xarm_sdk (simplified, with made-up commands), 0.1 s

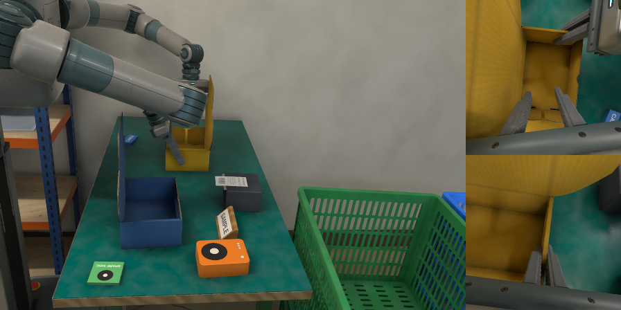R 482 164 44, 46 -3 -89, -7 -100 0, 8. L 524 315 131, -1 -17 -98, -98 -17 4, 49. Base. Camera 359 -1138 695, 21 88 -43, 98 -19 9
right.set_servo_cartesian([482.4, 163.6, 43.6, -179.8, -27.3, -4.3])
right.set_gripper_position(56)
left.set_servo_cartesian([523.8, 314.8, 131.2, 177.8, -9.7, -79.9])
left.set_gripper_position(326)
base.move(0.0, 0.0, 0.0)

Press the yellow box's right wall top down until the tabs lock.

right.set_servo_cartesian([483.0, 162.3, 41.2, -179.8, -27.0, -4.3])
right.set_gripper_position(0)
left.set_servo_cartesian([526.0, 268.5, 132.9, 175.4, -11.1, -66.9])
left.set_gripper_position(253)
base.move(0.1, 0.2, 0.0)
